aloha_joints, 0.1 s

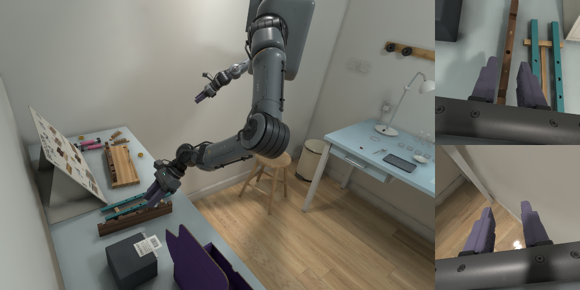R joints -38 63 -8 113 -2 -20 -123, 382 -397 136, 69 12 -71, 17 -98 0, 38. L joints -19 61 -41 109 34 -58 -102, 340 467 92, 51 47 -72, 67 -74 -1, 30. Torso joints 722. Base. Camera 49 1126 765, 10 -85 -52, -98 -18 10
[-0.328, 1.065, -0.713, 1.895, 0.592, -1.008, -1.784, 0.31, -0.663, 1.098, -0.147, 1.972, -0.029, -0.353, -2.154, 0.40, 0.722, 0.000, 0.000, 0.000]

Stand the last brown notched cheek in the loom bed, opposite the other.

[-0.322, 1.058, -0.710, 1.881, 0.577, -1.001, -1.780, 0.31, -0.663, 1.099, -0.146, 1.972, -0.030, -0.353, -2.153, 0.40, 0.722, 0.000, 0.000, 0.000]
